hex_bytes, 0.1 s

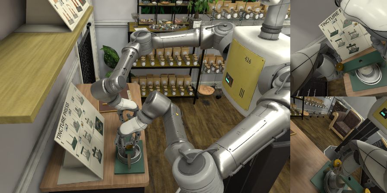R -63 674 796, 0 100 0, 95 0 32, 29, tips 15 28 134, 26 73 136, 7 73 136, -11 43 71. L -54 674 645, 0 100 0, 96 0 27, 31, tips 15 -27 134, 26 -74 135, 7 -74 135, -11 -43 71. Base. Camera 1600, 1 56 83, 100 -2 0

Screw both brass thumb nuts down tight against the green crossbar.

8008008007FF7FF80EEA07F97D58028008008008008008008008008007FC7FE7FF800800800D717F98248018007EC8078007E1801800800800800800800
